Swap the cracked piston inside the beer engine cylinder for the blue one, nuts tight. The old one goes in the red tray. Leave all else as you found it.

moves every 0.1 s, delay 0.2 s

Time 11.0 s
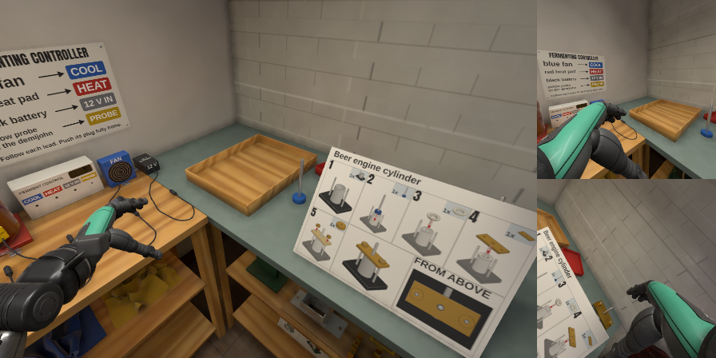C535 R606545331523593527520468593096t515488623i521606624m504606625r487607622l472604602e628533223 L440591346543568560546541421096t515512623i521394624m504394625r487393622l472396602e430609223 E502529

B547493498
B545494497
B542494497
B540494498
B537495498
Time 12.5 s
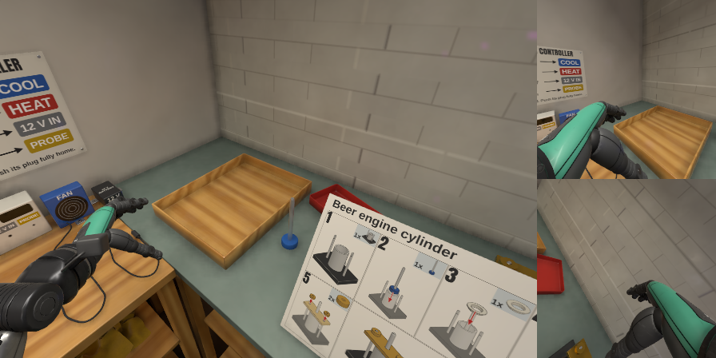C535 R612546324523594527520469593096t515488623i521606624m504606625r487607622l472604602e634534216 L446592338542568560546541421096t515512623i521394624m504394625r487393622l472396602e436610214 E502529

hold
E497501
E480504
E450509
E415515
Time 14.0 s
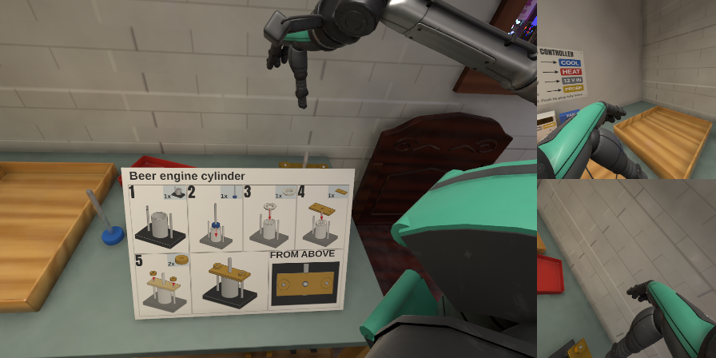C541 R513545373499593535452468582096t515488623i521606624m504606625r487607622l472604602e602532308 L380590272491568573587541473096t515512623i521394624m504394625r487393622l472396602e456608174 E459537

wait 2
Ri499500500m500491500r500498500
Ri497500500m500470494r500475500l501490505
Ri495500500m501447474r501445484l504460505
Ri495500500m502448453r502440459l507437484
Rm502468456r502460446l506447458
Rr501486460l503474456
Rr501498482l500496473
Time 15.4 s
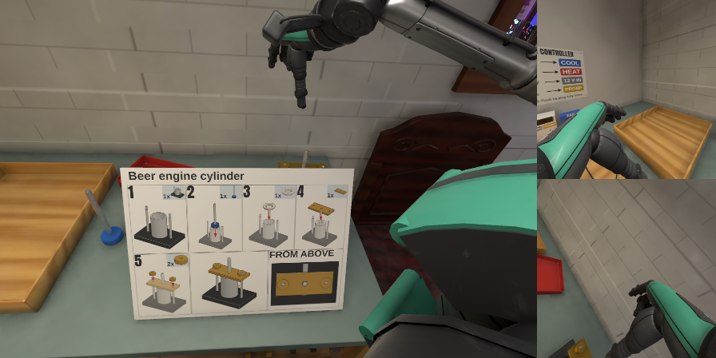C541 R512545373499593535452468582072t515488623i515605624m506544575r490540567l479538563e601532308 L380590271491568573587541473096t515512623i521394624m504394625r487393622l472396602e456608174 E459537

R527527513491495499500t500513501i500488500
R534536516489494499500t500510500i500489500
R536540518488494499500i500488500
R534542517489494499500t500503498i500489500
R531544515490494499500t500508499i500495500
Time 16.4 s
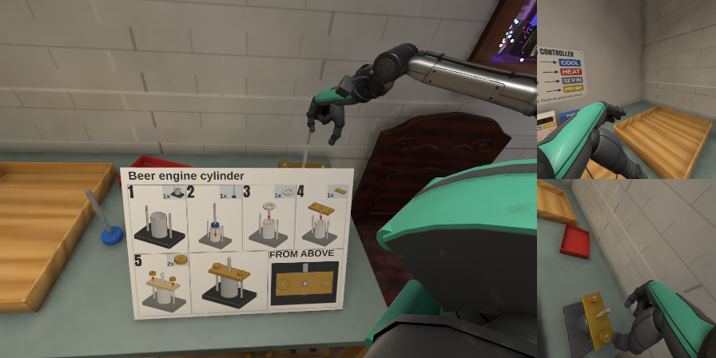C541 R539579390499600505437496578030t515515624i515576626m506544575r490540566l479539559e607529303 L380588276491568573587541473096t515512623i521394624m504394625r487393622l472396602e456606178 E459537

R506515502t501511499i501494499r500500499
R502505501t499495501i498511502m500500502r500500501l500500501
Ri499506501
hold
Rt500498500
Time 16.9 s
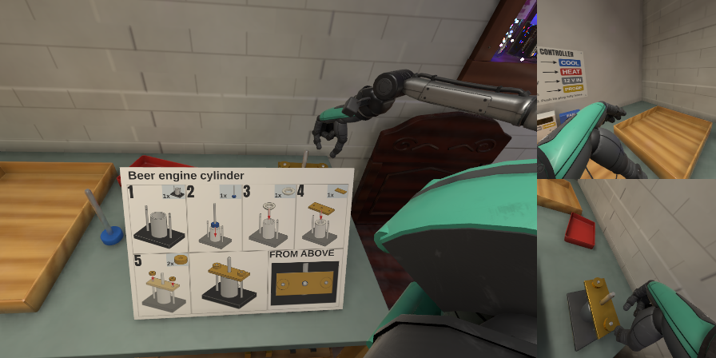C541 R542591387500600500435500576020t515522624i516570625m506543574r490540565l478539559e605532300 L379590269490568573587541473096t515512623i521394624m504394625r487393622l472396602e456608172 E459537

hold
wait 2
R500508499
R500517499
R500524499
R500526499500499500500
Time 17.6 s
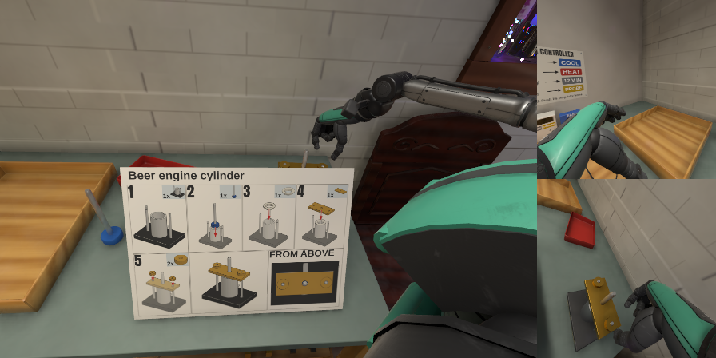C541 R544594388500600500435500576026t515518624i515575626m506543574r490540566l478539559e606532302 L380590271491568573587541473096t515512623i521394624m504394625r487393622l472396602e456608174 E459537

R500522499
R500515499
R500508500
hold
hold
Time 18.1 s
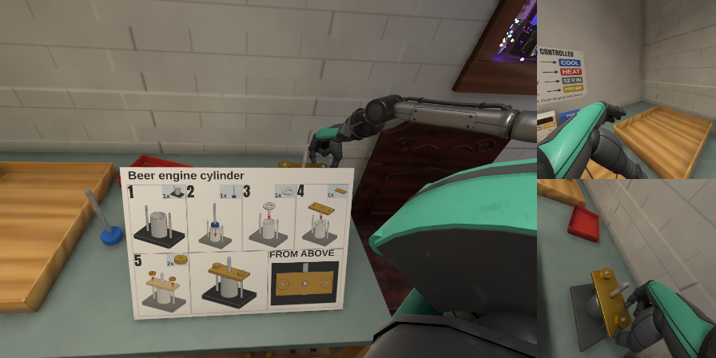C541 R542604386500600500434500576026t515518624i515575626m506543574r490540566l478539559e604532302 L379590269490568573587541473096t515512623i521394624m504394625r487393622l472396602e456608172 E459537

hold
R500500500
R500503500
R500505500
R500500500
Ri500501500
R500500500
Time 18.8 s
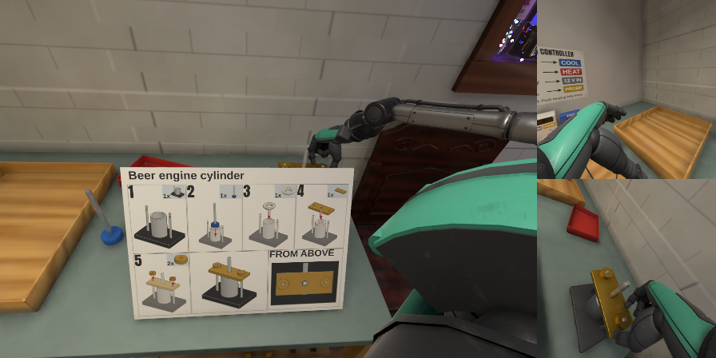C541 R543602391500600500435500576026t515518624i515575626m506543574r490540566l478539559e604530307 L380588275491568573587541473096t515512623i521394624m504394625r487393622l472396602e456606178 E459537

hold
hold
hold
R501498498
R502496498
R502496498
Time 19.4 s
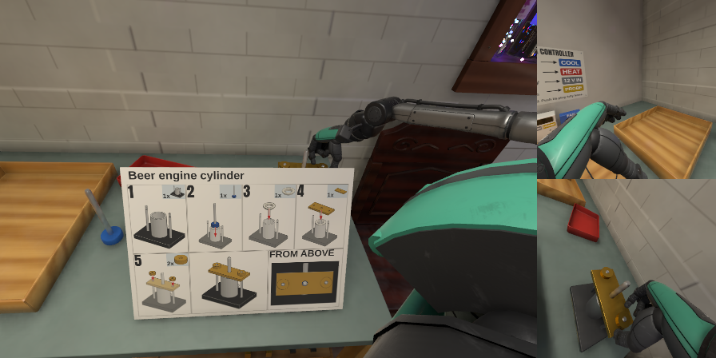C541 R543604387500600500435500576026t515518624i515575625m506543574r490540566l478539559e605532303 L380590271491568573587541473096t515512623i521394624m504394625r487393622l472396602e456608174 E459537

hold
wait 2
Rt500505500i500495500
hold
Rt500505500i500495500
Rt500504500i500495500
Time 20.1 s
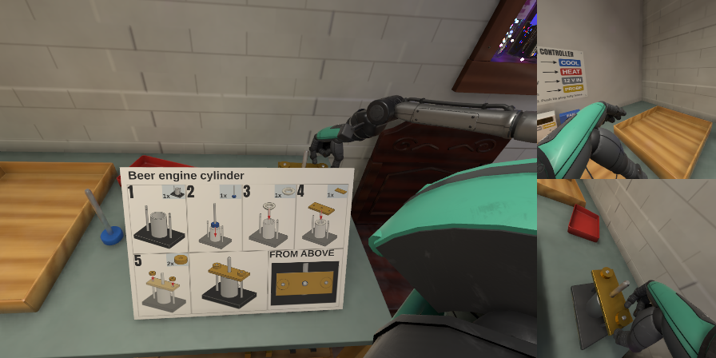C541 R542603386500600500434500576023t515520624i515573626m506543574r490540566l478539559e604532301 L379590269490568573587541473096t515512623i521394624m504394625r487393622l472396602e456608172 E459537

Rt500504500i500495500
Rt500504500i500495500
Rt500504500i500494500
Rt500505500i500499500
Rt500503499i500496499
R500500500t500507498i501491497m500500498r500500499l501500499
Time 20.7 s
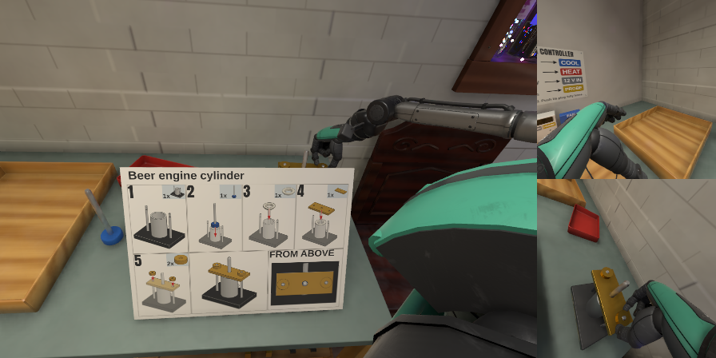C541 R544603387500600500435500576013t515527625i515567626m506544574r490540566l478539559e605532302 L380590271491568573587541473096t515512623i521394624m504394625r487393622l472396602e456608174 E459537

Rt501512497i502486496m500500497r500500497l501500497
Rt501514496i502485495
Rt501515496i502485496m500500497r500500497
Rm500500497r500500497l501500498
Rt501512497i502488497m500500497l501500498
Rt500507498i501493498m500500497r500500497l500500498
Rm500500497r500500497l500500498
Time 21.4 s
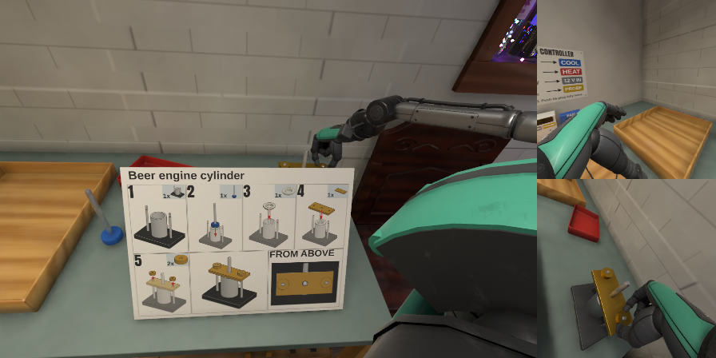C541 R542603386500600500434500576011t515528624i515565625m507544570r490540561l479539556e604532302 L379590269490568573587541473096t515512623i521394624m504394625r487393622l472396602e456608172 E459537

Rm500500497l500501498
Rm500500497r500501498
hold
hold
Rm500501499r499502499l500501499
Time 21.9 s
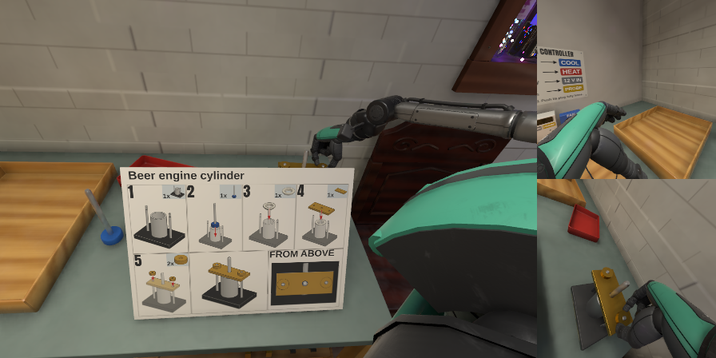C541 R542603386500600500434500576012t515528624i515565625m507544565r491540558l479540553e604532302 L379590269490568573587541473096t515512623i521394624m504394625r487393622l472396602e456608172 E459537

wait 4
Rt501508498i501492498m500500501r500500501l500500501
Rt500496500i500504500m500500502r500499502l500500502
Rt500495500i500505500m500500503r500499503l500499502
Ri499504500m500500503l501499502
Rt501498500m500500503r500500502
Rt502499500r500500502l501500502
Rt502501500i500499500m500500502
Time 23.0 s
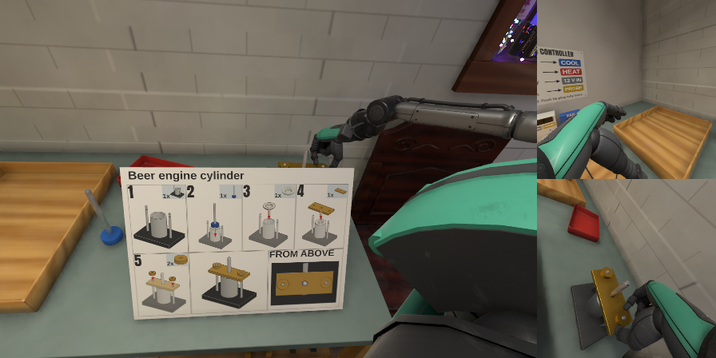C541 R544603387500600500435500576019t515523624i515570625m507545568r490541560l479540555e605532302 L380590271491568573587541473096t515512623i521394624m504394625r487393622l472396602e456608174 E459537

Rt501507499i501493499
Rt500516497i502484497r500500501
Rt500520495i503480495m500500501l500500501
Rt496517496i503482495
Rr500500501
Rt496517495i503483494m500500501
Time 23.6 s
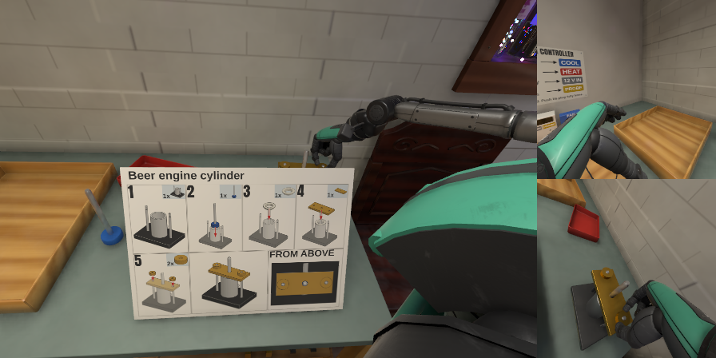C541 R544603387500600500435500576011t517529624i516565625m507544570r490541562l478540557e605532302 L380590271491568573587541473096t515512623i521394624m504394625r487393622l472396602e456608174 E459537

Rt497518495i504482494
Rt497519495
Rt497520495i503481494
Rt499521496i501481494
Rt500522496
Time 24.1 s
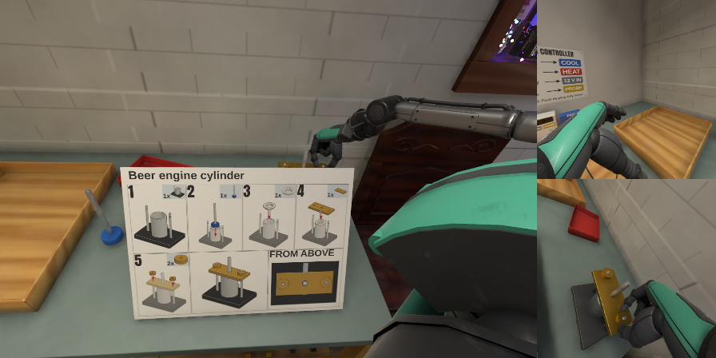C541 R544601390500600500435500576009t510530624i521563625m507544571r490541563l478540557e605530306 L380588276491568573587541473096t515512623i521394624m504394625r487393622l472396602e456606178 E459537

Ri498482494
Rt495503499i505500500
Rt494500499i506502500
Rt495498500i504504500
Rt500495500i499506500
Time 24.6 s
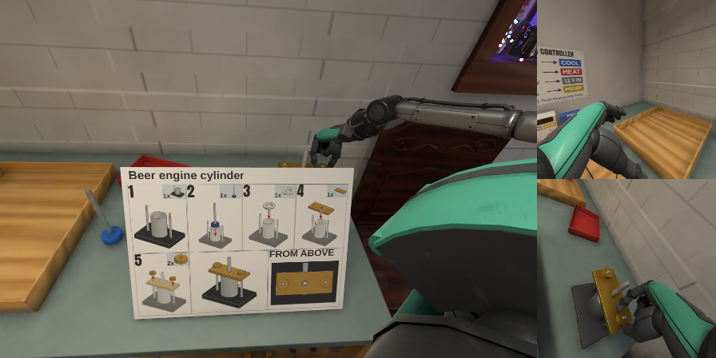C541 R544601391500600500435500576004t500533624i530559625m507544571r490541563l478540557e605530306 L380588276491568573587541473096t515512623i521394624m504394625r487393622l472396602e456606178 E459537

Rt509492500i492508500
Rt516492500i485508500
Rt516494500i485506500
Rt511501500i491498500
Rt505511498i498488498
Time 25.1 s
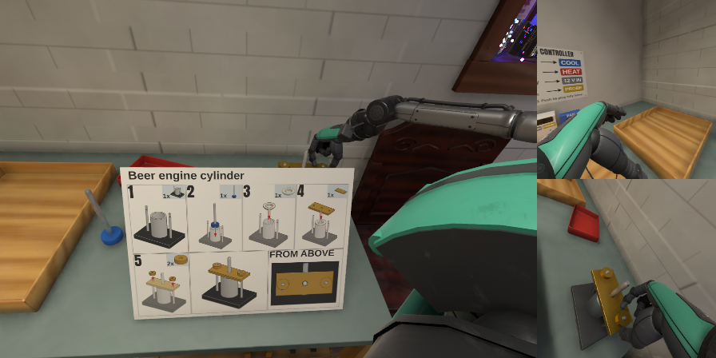C541 R544603387500600500435500576016t509525624i521569625m507544571r490541563l478540557e605532303 L380590271491568573587541473096t515512623i521394624m504394625r487393622l472396602e456608174 E459537

Rt502519496i502481496
Rt497518495i503482495
hold
Rt496517495i503483494
Rt497518495i503483494
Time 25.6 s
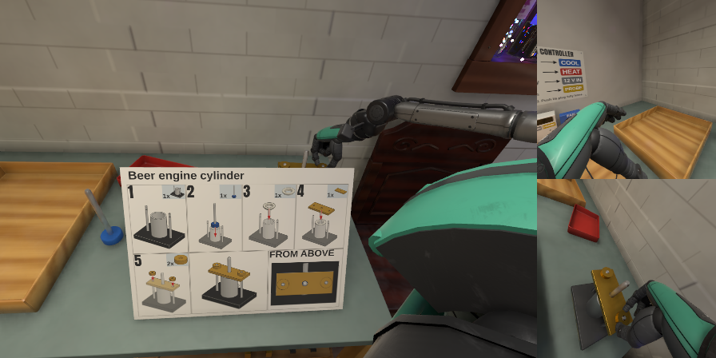C541 R542603386500600500434500576011t516529624i516564625m507544571r490541563l478540557e604532302 L379590269490568573587541473096t515512623i521394624m504394625r487393622l472396602e456608172 E459537

Rt498519495i504482494
Rt499520495
Rt500521496i503482495
Rt501522496i500482494
Ri499482494
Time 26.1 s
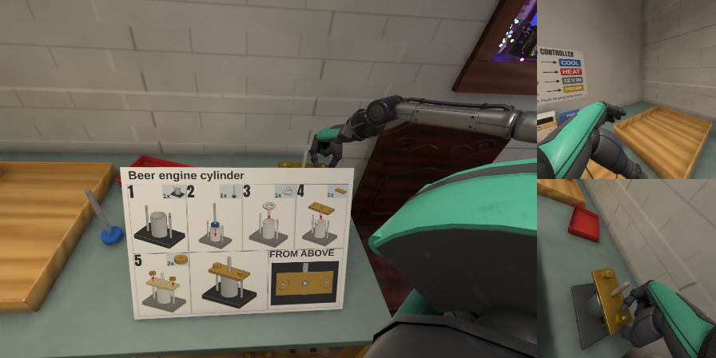C541 R544601390500600500435500576008t507530624i523562625m507544571r490541563l478540557e605530306 L380588276491568573587541473096t515512623i521394624m504394625r487393622l472396602e456606178 E459537

Rt496503500i504498500
Rt495501500i505501500
Rt495499500i505503500
Rt499497500i502505500
Rt506493500i495508500
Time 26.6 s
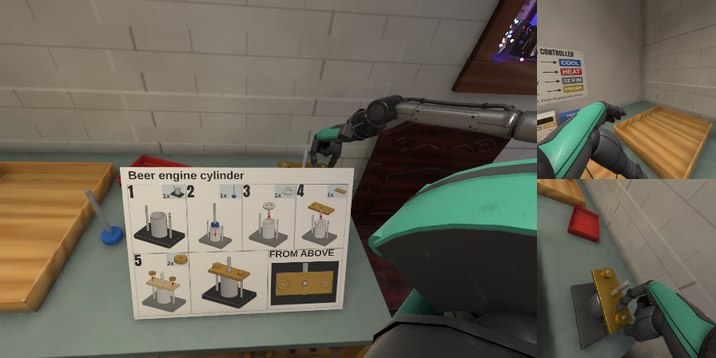C541 R544601391500600500435500576004t498533624i531560625m507544571r490541563l478540557e605530306 L380588276491568573587541473096t515512623i521394624m504394625r487393622l472396602e456606178 E459537

Rt514491500i488509500
Rt517493499i484507500
Rt513498499i488501500
Rt507507498i495492499
Rt502516497i500483497
